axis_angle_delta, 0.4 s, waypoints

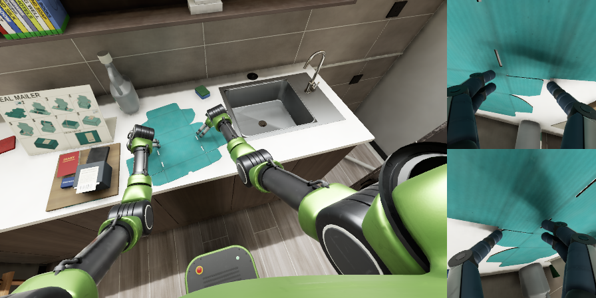R 769 -85 931, 21 47 -86, -73 66 18, 64, tips 0 -41 145, 12 41 146, -12 41 146. L 722 220 932, 42 -11 -90, -5 99 -15, 85, tips 0 51 146, 12 -50 147, -12 -50 147. Base. Camera 101 -19 1742, 53 -14 -84, -26 -97 0

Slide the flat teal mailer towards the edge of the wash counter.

right position: -5.0 -0.8 -0.4; rotation: 0.08 0.36 -0.93 2.1; gripper: 6.7; thumb: 0.0 -0.1 0.0; index: 0.0 0.1 0.0; middle: 0.0 0.1 0.0
left position: -3.3 -1.7 -0.3; rotation: -0.38 0.09 -0.92 2.3; gripper: 8.7; thumb: 0.0 0.1 0.0; index: 0.0 0.0 0.0; middle: 0.0 0.0 0.0
base: 0.0 0.0 0.0
